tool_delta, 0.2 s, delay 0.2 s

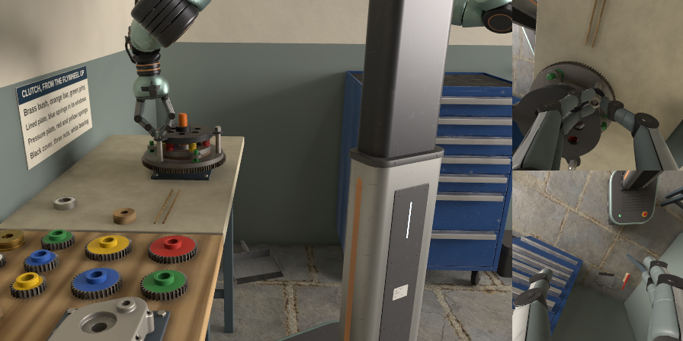R 420 227 1572, 0 100 0, -88 0 -48, 126, tips 0 -75 146, 12 74 147, -12 74 147. L -258 315 1236, 7 100 1, -97 7 -22, 4, tips 0 10 143, 12 -11 145, -12 -11 145. Base. Camera 455, 0 32 95, 100 -1 0

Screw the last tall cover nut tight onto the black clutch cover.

R500500500t500500500i500500500m500500500 L496498501500506596496t500481490i500515493m500516493
